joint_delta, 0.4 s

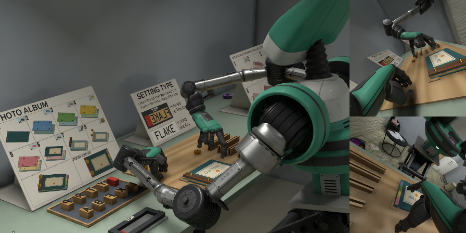R joints 101 30 -101 78 123 -99 -122, 469 -121 840, 1 0 -100, -98 19 -1, 96, tips 15 -10 124, 24 103 125, 6 105 125, -10 40 68, -21 38 62. L joints 43 31 -29 82 101 -68 -60, 540 70 805, -4 -51 -86, -25 84 -49, 12, tips 15 -33 123, 21 -61 126, 4 -61 125, -12 -61 122, -28 -64 109. Torso joints 189. Base. Camera -424 1378 1522, 55 -78 -31, -82 -57 0

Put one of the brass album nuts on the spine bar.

R489486510409503487492464t500524501i500484500m500479500r500500497l500500498 L498497498491498500493520t497519503i500500500m500500500l500500500
